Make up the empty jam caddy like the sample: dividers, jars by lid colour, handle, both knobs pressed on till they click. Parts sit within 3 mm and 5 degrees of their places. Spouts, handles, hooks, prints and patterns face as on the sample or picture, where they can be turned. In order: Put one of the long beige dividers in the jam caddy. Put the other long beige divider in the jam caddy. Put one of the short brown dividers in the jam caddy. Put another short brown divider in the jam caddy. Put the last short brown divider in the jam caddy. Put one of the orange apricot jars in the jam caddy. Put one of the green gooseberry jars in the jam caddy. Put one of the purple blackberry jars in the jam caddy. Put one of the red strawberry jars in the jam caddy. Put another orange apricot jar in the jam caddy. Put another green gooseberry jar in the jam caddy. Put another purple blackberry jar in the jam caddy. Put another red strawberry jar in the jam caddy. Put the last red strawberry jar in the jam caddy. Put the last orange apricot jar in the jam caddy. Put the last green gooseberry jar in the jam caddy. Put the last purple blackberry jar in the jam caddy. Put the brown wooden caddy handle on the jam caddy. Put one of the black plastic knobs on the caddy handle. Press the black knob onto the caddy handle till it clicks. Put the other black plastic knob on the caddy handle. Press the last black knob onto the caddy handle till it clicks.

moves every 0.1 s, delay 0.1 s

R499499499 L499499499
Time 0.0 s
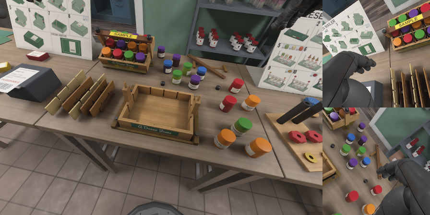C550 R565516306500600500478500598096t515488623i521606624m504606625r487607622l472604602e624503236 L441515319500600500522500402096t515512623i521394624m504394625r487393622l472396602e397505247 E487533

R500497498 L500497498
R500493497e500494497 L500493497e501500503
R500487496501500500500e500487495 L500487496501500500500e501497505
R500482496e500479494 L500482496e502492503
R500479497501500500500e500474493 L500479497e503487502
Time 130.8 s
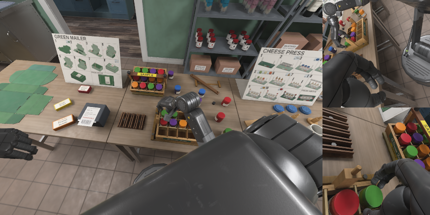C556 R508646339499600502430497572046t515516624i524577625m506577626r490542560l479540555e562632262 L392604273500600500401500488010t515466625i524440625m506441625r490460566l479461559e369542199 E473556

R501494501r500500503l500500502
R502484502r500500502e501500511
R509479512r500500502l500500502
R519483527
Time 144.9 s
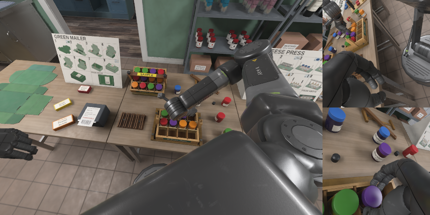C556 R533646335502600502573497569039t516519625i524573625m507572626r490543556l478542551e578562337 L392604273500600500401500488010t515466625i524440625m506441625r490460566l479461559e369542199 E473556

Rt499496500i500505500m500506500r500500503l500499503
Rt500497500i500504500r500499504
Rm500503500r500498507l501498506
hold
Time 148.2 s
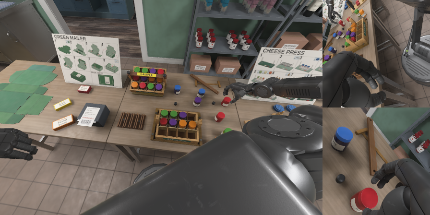C556 R604644363499600503473497596046t516516625i524577625m507578626r490541566l478540559e627542286 L392604273500600500401500488010t515466625i524440625m506441625r490460566l479461559e368542199 E473556

hold
hold
hold
hold
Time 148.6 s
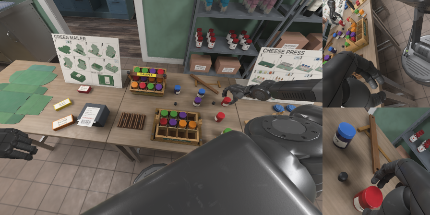C556 R604647363499600503473497596046t516516625i524577625m507578626r490541566l478540559e627544286 L392604273500600500401500488010t515466625i524440625m506441625r490460566l479461559e368542199 E473556

hold
Rt499503500i500497500m500496500
Rt499505500i500495500m500494500
Rt500505500i500495500m500494500
Rt500505500i500495500m500494500
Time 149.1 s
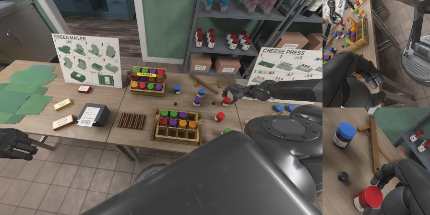C556 R604647363499600503473497596039t515519625i524574625m507573626r490541566l478540559e627544286 L392604273500600500401500488010t515466625i524440625m506441625r490460566l479461559e368542199 E473556

Rt500501500i500495500m500499500
Rt500501499i499499500m500498499
Rt501509498i499497499m500496498r500500499
Rt501516497i499495499m499493498r500500497l500500498
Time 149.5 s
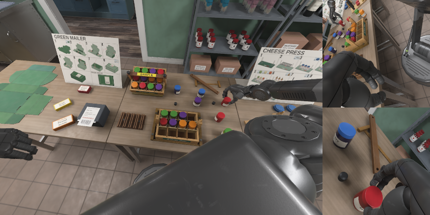C556 R604647363500600503473497596037t515519625i524571626m507572626r490541566l478540559e627544286 L392604273500600500401500488010t515466625i524440625m506441625r490460566l479461559e368542199 E473556

R500498501t501520496i499492498m499491497l501500497
R499489500t501518496r500500497
R497478499500501500500t501518496i499491498m500490497r500500497l501501498
R491471496500504500500l501500498
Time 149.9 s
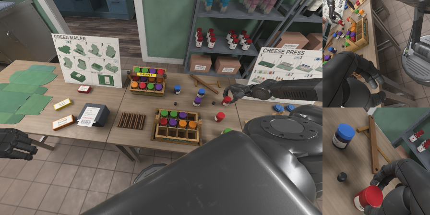C556 R604645363499600503473497596034t515522624i524571625m506571625r490541563l479540556e627543286 L392604273500600500401500488010t515466625i524440625m506441625r490460566l479461559e368542199 E473556

R484470493500507500500r500500497l500500498
R478472490500511500500
R469478484499517500500r500500497l500500498
R459483480499523500500
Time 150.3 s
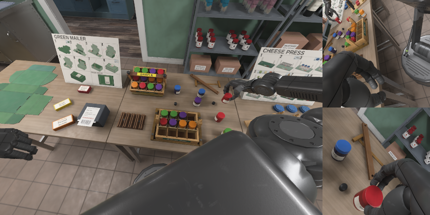C556 R598634359500600503485497599034t515522624i524571625m506571625r490541560l479540554e629542276 L392604273500600500401500488010t515466625i524440625m506441625r490460566l479461559e368542199 E473556

R454489478500527500500r500501497l500501498
R452493477500529500500
R451497477500530500500
R450499477500531500500r499501499l500501499
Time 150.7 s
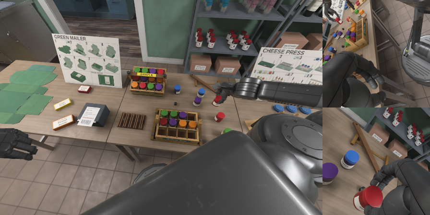C556 R579630350500600502523497597034t515522624i524571625m506571625r491541557l479541552e629549277 L392604273500600500401500488010t515466625i524440625m506441625r490460566l479461559e368542199 E473556

R451500476500531499500
R451500476499530499500
R452500476499528499500e444508583
R455500477499526499500
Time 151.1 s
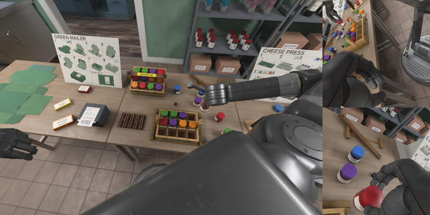C556 R557629339501600503565497576034t515522624i524571625m506571625r490542556l478542551e613555313 L392604273500600500401500488010t515466625i524440625m506441625r490460566l479461559e369542199 E473556

R464500481499520499500
R475501485498513500500e460504532
R487501492498507500500e480501516
R496500497e492500506
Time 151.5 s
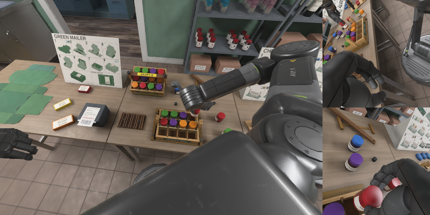C556 R547629333503600502578497562034t515522624i524571625m506571625r490542556l478542551e599556327 L392604273500600500401500488010t515466625i524440625m506441625r490460566l479461559e369542198 E473556

hold
hold
hold
R500506499499498500500t500518496m500491498r500501499
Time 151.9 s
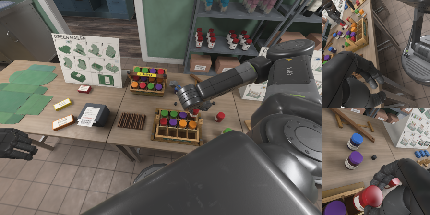C556 R546630333503600501579497561034t515522624i524571625m506571625r490542556l478542551e596557328 L392604273500600500401500488010t515466625i524440625m506441625r490460566l479461559e369542199 E473556

R500513499499496500500
R500520499
R500523500500498500500
R500525500
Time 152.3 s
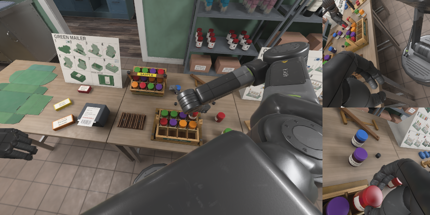C556 R546637333503600501577498564034t514522624i524571625m506571626r490543556l478542551e595560329 L392604273500600500401500488010t515466625i524440625m506441625r490460566l479461559e369542199 E473556

R500523500
R500517500
R501512500e496503502
hold
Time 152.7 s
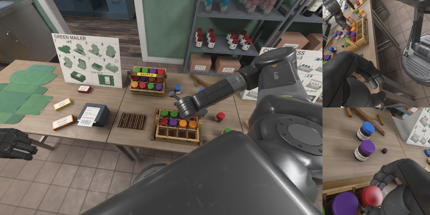C556 R546645333503600501577497564034t514522624i524571625m506571626r490543556l478542551e593563330 L392604273500600500401500488010t515466625i524440625m506441625r490460566l479461559e369542199 E473556

hold
R500499500
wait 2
R501500500t500509498i500495499m500495498
Rt499500500i500499500m500499500
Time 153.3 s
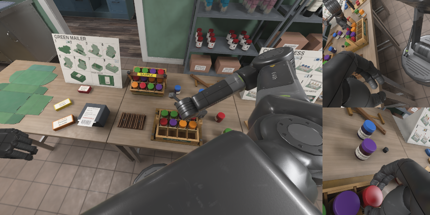C556 R546646333503600501577497564034t514522624i524571625m506571626r490543556l478542551e592563330 L392604273500600500401500488010t515466625i524440625m506441625r490460566l479461559e369542199 E473556

Rt500499500i500501500m500501500
Rt500499500i500502500m500502500
Rt500499500i500503500m500503500
Rt500498500i500503500m500503500
Rt500496500i500504500m500505500r500499504l501498502
Rt501497500l501497503
Rr500498507l500498505
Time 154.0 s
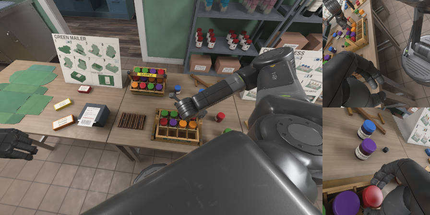C556 R546646333503600501577497564044t514517625i524576625m506576626r490542558l479540552e592563330 L392604273500600500401500488010t515466625i524440625m506441625r490460566l479461559e369542199 E473556

hold
R501493500m500500499r500500504l500500502
R503482500r500500502l501500502
R516478501500501500500r500500502
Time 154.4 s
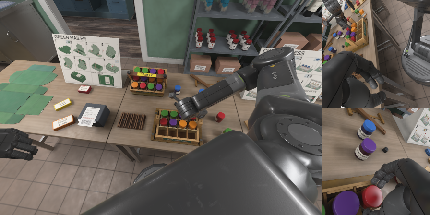C556 R546645333503600501577498564047t515516625i524577625m506578626r490541563l478539556e593563330 L392604273500600500401500488010t515466625i524440625m506441625r490460566l479461559e369542199 E473556

R536484501500502500500
R552492502501504501500r500500502l500500502
R559497502501507501500
R558499502500508500500
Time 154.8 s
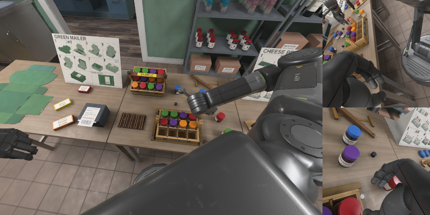C556 R558639334502600501578498562047t515516625i524577625m506578625r490541565l479539558e608558319 L392604273500600500401500488010t515466625i524440625m506441625r490460566l479461559e369542199 E473556

R558500502500508499500
R550499502500506500500
R537499502501504500500e519494461
R522499502501503500500e510498476
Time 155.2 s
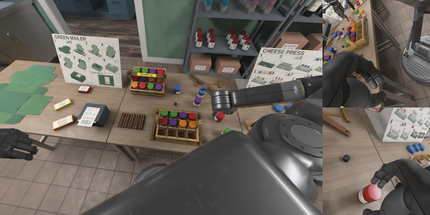C556 R583639334502600501585498553047t515516625i524577625m506578625r490541566l478539559e624553294 L392604273500600500401500488010t515466625i524440625m506441625r490460566l479461559e368543199 E473556

R509500501
R502499501
hold
hold
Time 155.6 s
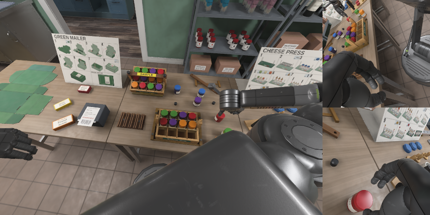C556 R587638335502600502586498551047t515516625i524577625m506578625r490541566l478539559e625552291 L392604273500600500401500488010t515466625i524440625m506441625r490460566l479461559e369542199 E473556

hold
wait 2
R499500501
hold
hold
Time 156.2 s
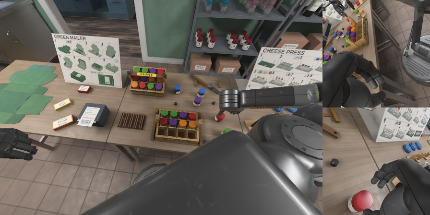C556 R587638335502600502586498551047t515516625i524577625m506578625r490541566l478539559e625552291 L392604273500600500401500488010t515466625i524440625m506441625r490460566l479461559e369542199 E473556

hold
R499509500
R499518500499500500500
R499521500
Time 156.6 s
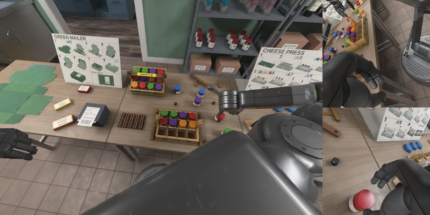C556 R587641335502600502586498551047t515516625i524577625m506578625r490541566l478539559e625552293 L392604273500600500401500488010t515466625i524440625m506441625r490460566l479461559e369542199 E473556

R500518501
R500510500
R500503500
hold
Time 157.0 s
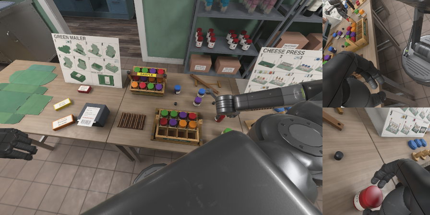C556 R587647335502600501586498551047t515516625i524577625m506578625r490541566l478539559e623554298 L392604273500600500401500488010t515466625i524440625m506441625r490460566l479461559e369542199 E473556

hold
Rt500505500i500495500m500496500
hold
Rt500505500i500495500m500496500
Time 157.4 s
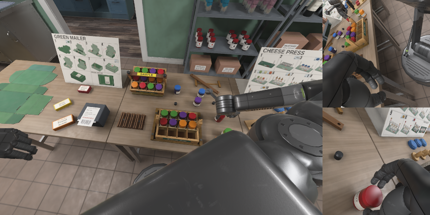C556 R587647335502600501586498551043t515518625i524575625m506576625r490541566l478539559e623554298 L392604273500600500401500488010t515466625i524440625m506441625r490460566l479461559e369542199 E473556

Rt500505500i500495500m500496500
Rt500499500i500495500m500496500
Rt500499500i499500500m500496501
Rt501505499i499498499m500499500
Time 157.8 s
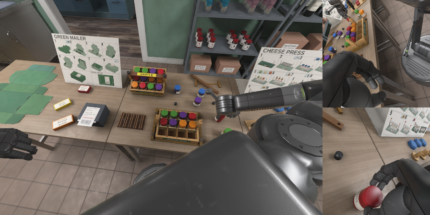C556 R587647335502600501586498551037t515519625i524571626m506572625r490541566l478539559e623554298 L392604273500600500401500488010t515466625i524440625m506441625r490460566l479461559e369542199 E473556

Rt501514498i499496499m500498499r500500498l501501498
Rt501519496i499492498m500496498r500500497
Rt501514497i499493498m500496498l501501497
R499494500i499492498m500494498r500500497
